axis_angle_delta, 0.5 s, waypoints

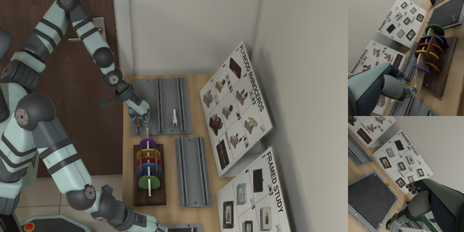R 454 -308 258, 0 0 -100, 100 0 0, 81, tips 13 -10 103, 18 89 104, 3 90 105, -11 90 102. L 445 184 145, 0 0 -100, -90 43 0, 10, tips 13 -23 105, 13 -55 106, 5 -37 63, -8 -34 56. Base. Camera 473 -968 1522, 5 65 -76, 100 -7 1

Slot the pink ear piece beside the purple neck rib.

right position: 0.0 0.0 0.0; rotation: -0.10 -0.99 -0.12 0.1
left position: -0.6 9.2 -5.0; rotation: -0.02 -0.02 1.00 25.6; gripper: 1.0; thumb: 0.0 0.0 0.0; index: 0.0 -0.1 0.0; middle: 0.0 0.0 -0.1; ring: 0.0 0.0 0.0
base: 0.0 0.0 0.0
